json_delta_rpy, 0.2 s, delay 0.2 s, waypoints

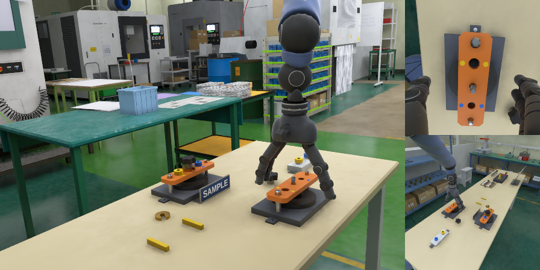R 655 -141 61, 1 -1 -100, 78 -63 1, 152, tips 0 -92 177, 15 90 178, -15 90 178. Base. Camera 833 729 417, 5 -97 -25, -100 -3 -6

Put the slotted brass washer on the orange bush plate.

{"arm": {"position": {"x": 1.9, "y": 0.0, "z": 36.4}, "grip": 0.89, "thumb": {"thumb_x": 0.0, "thumb_y": 13.3, "thumb_z": -0.2}, "index": {"index_x": 0.0, "index_y": -12.3, "index_z": 0.0}, "middle": {"middle_x": 0.0, "middle_y": -12.3, "middle_z": 0.0}}, "base": {"forward": 0.3, "left": 0.5, "turn_left": 0.0}}
